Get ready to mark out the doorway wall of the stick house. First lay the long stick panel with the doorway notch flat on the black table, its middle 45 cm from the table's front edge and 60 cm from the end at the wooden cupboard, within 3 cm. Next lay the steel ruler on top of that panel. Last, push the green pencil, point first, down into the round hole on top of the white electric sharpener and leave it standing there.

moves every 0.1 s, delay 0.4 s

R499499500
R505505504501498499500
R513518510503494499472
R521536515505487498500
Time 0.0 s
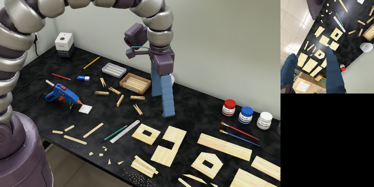C542 R516686457499600499474501597116e470576437

R525554519508479496460
R526563520510473493460
R524566519511471491460
R522566519512471489460
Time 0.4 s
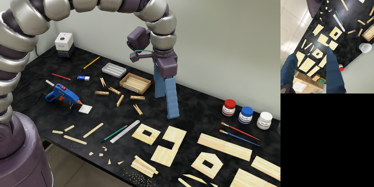C542 R520692460500600502468498595112e473579438

R520568519512471487460
R517564518510475487474
R513559517507481488500
R510549514504489491500
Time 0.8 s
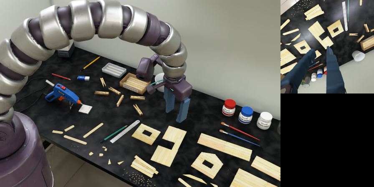C542 R532720469503598517433489573037e487599437

R506537510502496494500
R503522506
R499509502
hold
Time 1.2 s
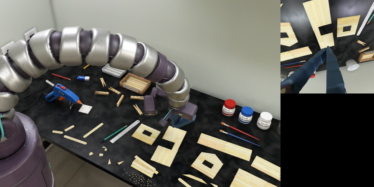C542 R539747477507594532411492544000e495626436

hold
hold
hold
hold
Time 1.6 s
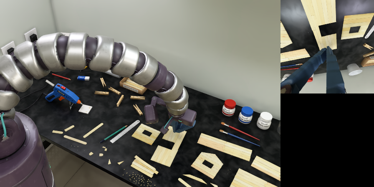C542 R540755480510594533410494542000e496637440

R499498499
hold
R499498499
R499498499
hold
R499499500
R499503501
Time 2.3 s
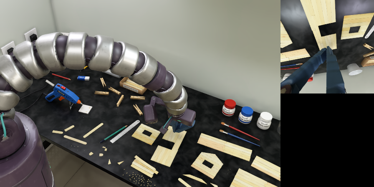C542 R540755480510594533410495543000e495636440

R499507502
R499511501500499500500
R500511500
R500508500
R499505500
hold
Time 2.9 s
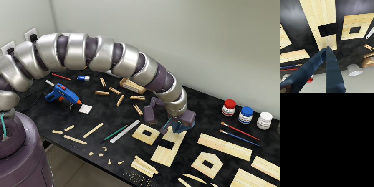C542 R540757480510594533410495543000e495638441

hold
R501501505
R504500512501500499500
R507500520502500498500
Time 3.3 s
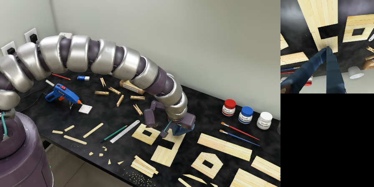C542 R540761480510594534409494542000e496642442

R509500525503500498500
R511500531504500498500
R512499535505501497500
R512499535505501497500
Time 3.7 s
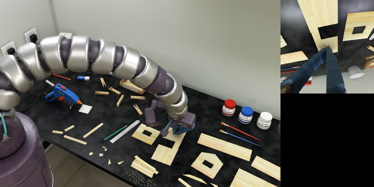C542 R541761483510594534409494542000e496642444

R513499535505500497500
R512499536506500497500
R513499536506501496500
R513499535505501496500
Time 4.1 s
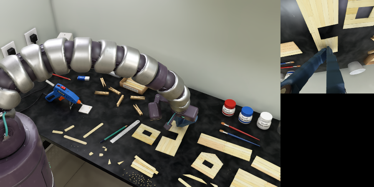C542 R546761495512592538409494542000e496647452

R512498536505500497500
R513498535505500497500
R512498533506500496500
R510498529
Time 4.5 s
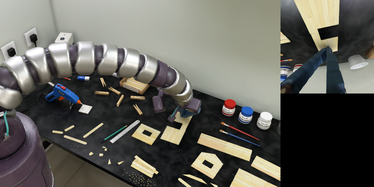C542 R552761510515588544409494542000e496653460

R506498520504501498500
R503498512
hold
hold
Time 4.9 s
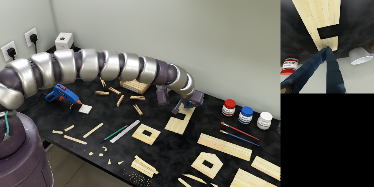C542 R557761525517585549409494541000e497662467

R499499499501500499500
hold
hold
R492487494
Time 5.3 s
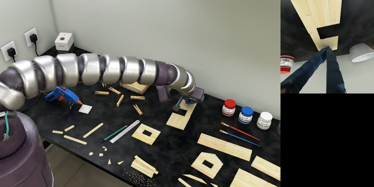C542 R559761530519584552409494542000e497666469

R483476489
R473473483498501503500
R465481477494502506500e486462494
R459485475493503507500
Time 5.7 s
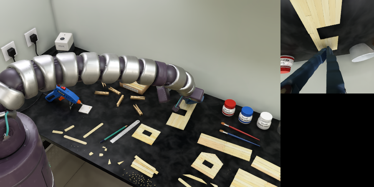C542 R559761530519583552409495542000e496665469

R453488472490504509500
R447491466488505512500
R443494462485506514500
R439497459483507515500
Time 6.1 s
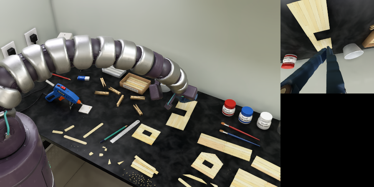C542 R548753523519585550410494544000e492647465

R438500457482508515500
R437503456483508514500
R440506459485507512500
R444510463488505510500
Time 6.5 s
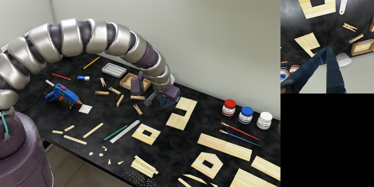C542 R525749510511593535416490553000e487628459

R456512472492503507500
R470514481
R483511489
hold
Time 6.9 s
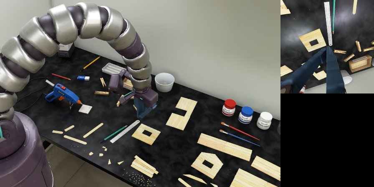C542 R498750492499599513425491566000e480619463

hold
R500498499
hold
R500502499
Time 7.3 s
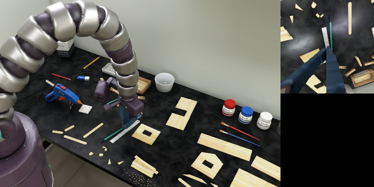C542 R484757483494600507428491568000e477621464

R500507499
R499512498
R499513498
R499512499
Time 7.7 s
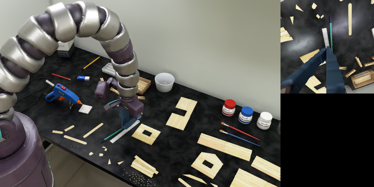C542 R484757483493600506427491568000e477621464

R499509499
R498505499
hold
hold
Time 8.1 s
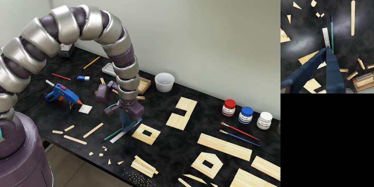C542 R485761483493600506427491568000e479626465

hold
R501503496500497500500
R503503494500494499500
R506503493500492499500
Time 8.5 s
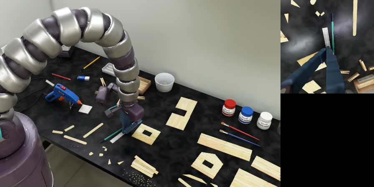C542 R485763483493600506427491568000e479628465

R507503492499491500500
R506503491499492500500
R503503491500493499500
R498503488
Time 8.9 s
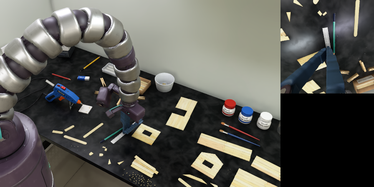C542 R486763482493600506424491565000e480628464

R492502483
R486503477
R481503473
R480503473
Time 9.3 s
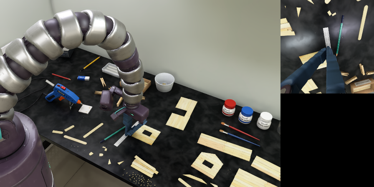C542 R488763479492600505417490555000e482628462

R480503473
R480503473
R480503474
R480502474
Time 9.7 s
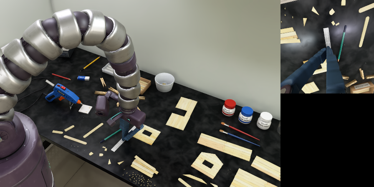C542 R484763471493600505417491555000e482626456

R481503474
R480503474
R480502474
R480502474
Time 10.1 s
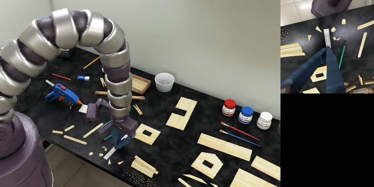C542 R476763460493600505417491555000e480625449

R480502475
R486502480
R489502485499500500500
R493502491
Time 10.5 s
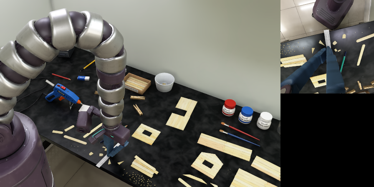C542 R469763450493600506417491555000e479625443

hold
R499502499
hold
R499501500
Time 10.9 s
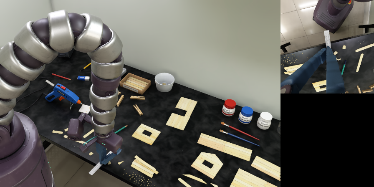C542 R463763442493600505417491555000e478626437

R499497500
R497491498499500501522
R488486491493500503500
R477486484486501505534
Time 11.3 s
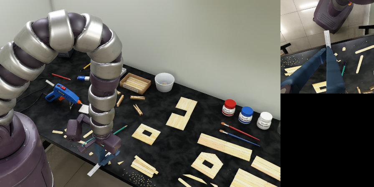C542 R462763441493600505417491555000e478626438

R473491482483501506500
R474496482483501506500
R479501486487501504500
R485504490491500503500
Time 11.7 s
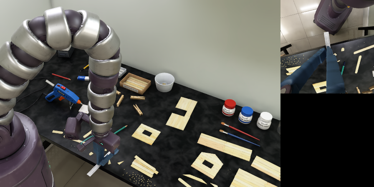C542 R460760439491600501417492555009e476623440

R492502495
hold
hold
hold
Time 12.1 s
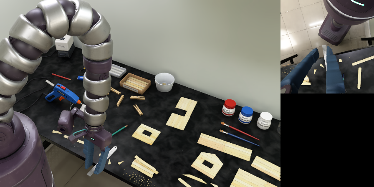C542 R450758431484596479418499557034e468624457

R498505497
R497511495
R496516494
R495517494499501500500
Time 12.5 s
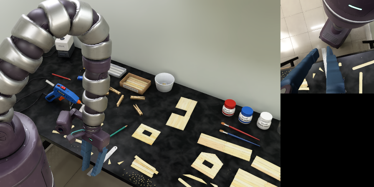C542 R448759430482595475418500557034e467626460

R496514494
R498510496500500499489
R501505496
R503500495
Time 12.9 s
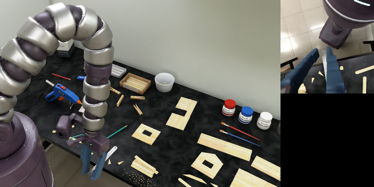C542 R447765428482595475418500557034e469631461

R503498496501500500500
hold
hold
R499499500500500500488
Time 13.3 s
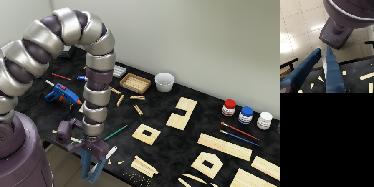C542 R447769427482595474418500558023e470637462

hold
hold
hold
hold
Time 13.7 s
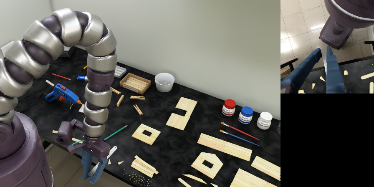C542 R448769426482595475418500558023e472637460

hold
R502485502
R506470506
R518458516
R530454526499501500500e490451504
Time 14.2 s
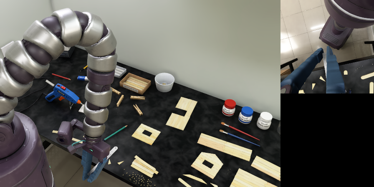C542 R448769426482595475418499558013e472637460

R539459533500510496500e492458507
R543467539501520492500
R542475537502527490500
R543479538503532489500
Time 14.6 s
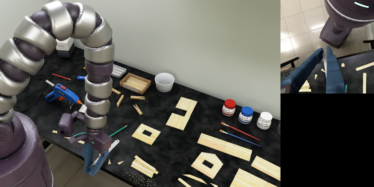C542 R451758430482595476419500558013e469624458

R541483536504535489500
R540486535505536489500
R538488533506537489500
R538489533507537490500
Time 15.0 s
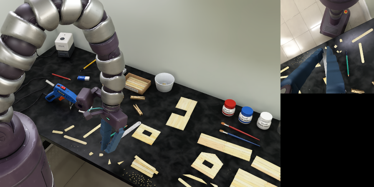C542 R469744445486597480437507577013e467609461

R536491532509538491500
R537492532510538492500
R537492532510538493500
R536493530511538494500
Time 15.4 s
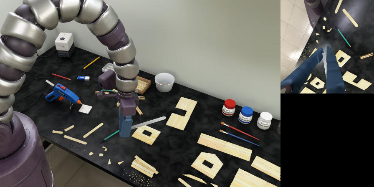C542 R486738461493599491487508599013e467605463

R536493531513539496500
R537494531513538497500
R537497532514538498500
R538497533515537498500
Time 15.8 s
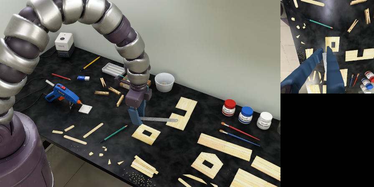C542 R502736475502600503543497590013e470606464

R540497533515536500500
R541498534516536501500
R542501536517534501500
R545502538518533502500
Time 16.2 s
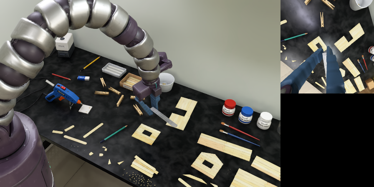C542 R517735489511598516585483550013e475609464

R546507539517530503500
R548509542516526502500
R540514539512515501500
R533517534507506499500e520542513
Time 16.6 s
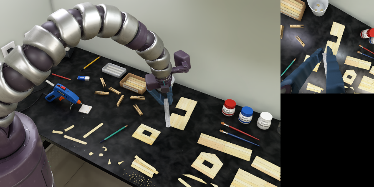C542 R534736503519594527598481495013e482617464

R528520529
R524528521
R517534514
R508529508
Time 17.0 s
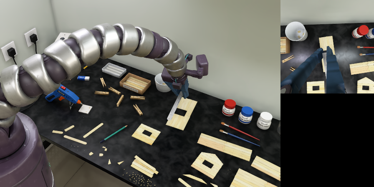C542 R553741520524591534590492458013e494634465

R502519504e496518507
R500510501502501497500e496508507
R500506499
R500503499
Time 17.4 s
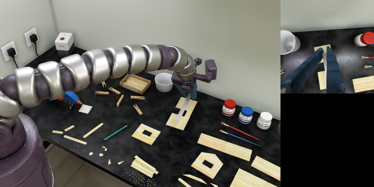C542 R563754529524590535590493457013e500656470

hold
R499499500
hold
R499499500500500500510
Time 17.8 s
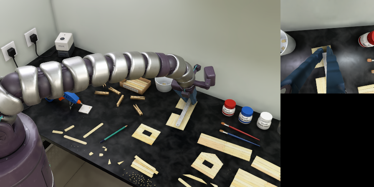C542 R564761529526589537589492456013e499662472

hold
hold
R499499499
hold
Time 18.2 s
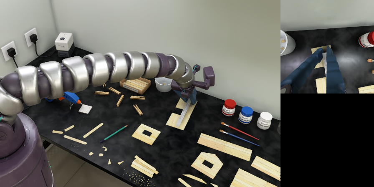C542 R564761530527589537589491456013e499662472

R500498499
R500497498
R501493498
R499486499
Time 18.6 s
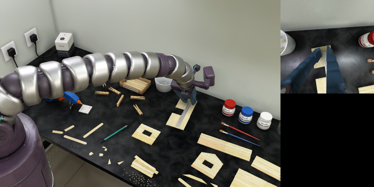C542 R564761530527589537589491456023e499662472

R490479496500499500500
R481474491
R477470489499499501500
R469473487496495501495
R454479482490485500500
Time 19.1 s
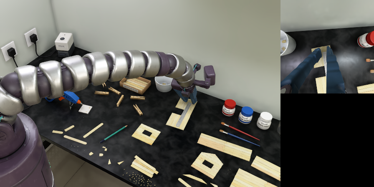C542 R564759530527589537589491456023e499659472

R441485474484476500487
R438491473481470501500
R439497473480467503496
R439501472480464504500
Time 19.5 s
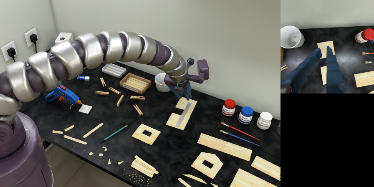C542 R554748525528589537590489459023e494639470

R441503473482465505495
R439508472483466506500
R440510473485468507500
R444514474489475507500e480505515
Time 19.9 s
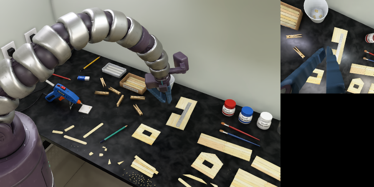C542 R529745512518596524598481502002e483623472

R453517478492483506500e484509512
R467519484e492513509
R481516492e498512505
R491509496e501509503
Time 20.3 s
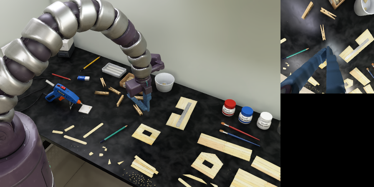C542 R503748500506600507584491553000e472618477

R497501498499499501500e501503501
R499498499e500501501
hold
hold
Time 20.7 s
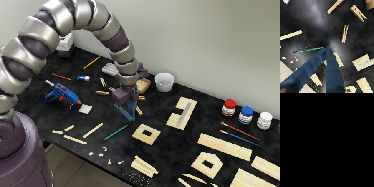C542 R489756493501600501576499565000e467622480

R496503501
R493507503
R493511502
R496513501
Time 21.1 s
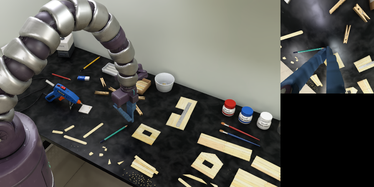C542 R488757493500600500575500566000e467623481

R498511500501500500500
R499507499
R499503499
hold
